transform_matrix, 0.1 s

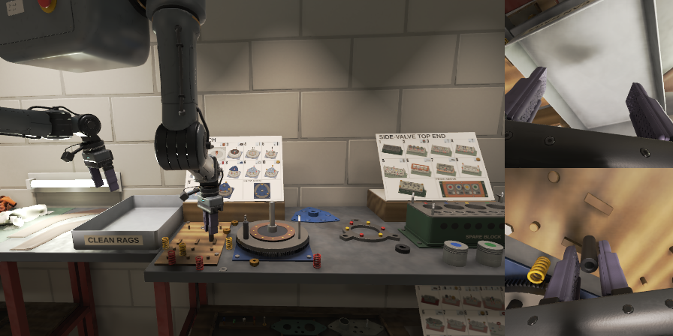R 318 -135 45, -1 0 -100, 53 85 0, 25. L 203 199 207, 19 -6 -98, 28 96 0, 94. Base. Camera -474 -597 419, 92 35 -18, 35 -94 -2
right matrix: -0.849 0.529 -0.005 0.318 0.529 0.849 -0.001 -0.135 0.004 -0.003 -1.000 0.045; gripper: 0.025
left matrix: -0.943 0.276 0.188 0.203 0.270 0.961 -0.057 0.199 -0.197 -0.003 -0.980 0.207; gripper: 0.094
base: 0.000 0.000 0.000

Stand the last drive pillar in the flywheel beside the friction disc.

right matrix: -0.849 0.529 -0.005 0.318 0.529 0.849 -0.001 -0.135 0.004 -0.003 -1.000 0.044; gripper: 0.000
